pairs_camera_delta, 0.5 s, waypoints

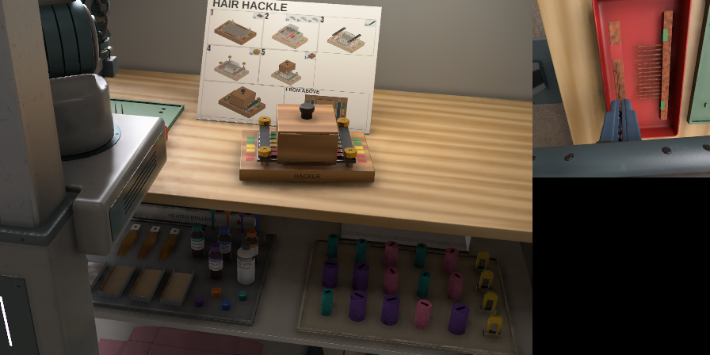R -353 -146 1464, -1 87 48, 14 -48 87, 2. Base. Camera 716, 2 -87 -49

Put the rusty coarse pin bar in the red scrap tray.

position x=-13 y=-3 z=+5 rotation rx=+0.1 ry=+0.1 rz=+0.3 grip=-2 | base forward=+0 left=+0 turn_left=+0.0
